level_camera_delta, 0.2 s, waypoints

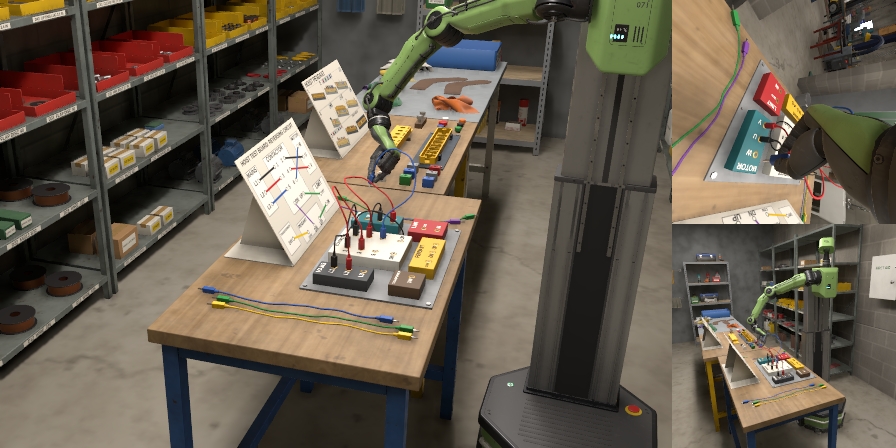R 115 735 2039, -49 78 -38, 74 15 -65, 0, tips 15 36 124, 16 56 125, 7 45 63, -10 44 56. Base. Camera 1676, 0 40 92, 100 -1 0

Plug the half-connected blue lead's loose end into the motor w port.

R505505465488510492500t501511497i502490496m500500500r500499500
